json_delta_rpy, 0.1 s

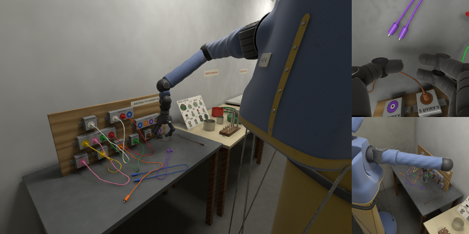R 443 -636 102, 7 -9 -99, 95 31 4, 22, tips 0 -23 159, 15 22 160, -15 21 160. Base. Camera 501 461 610, -13 -94 -31, -99 13 0

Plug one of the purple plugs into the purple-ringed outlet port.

{"arm": {"position": {"x": -10.6, "y": 12.6, "z": -0.6}, "rotation": {"roll": 0.6, "pitch": -0.5, "yaw": -6.7}}}
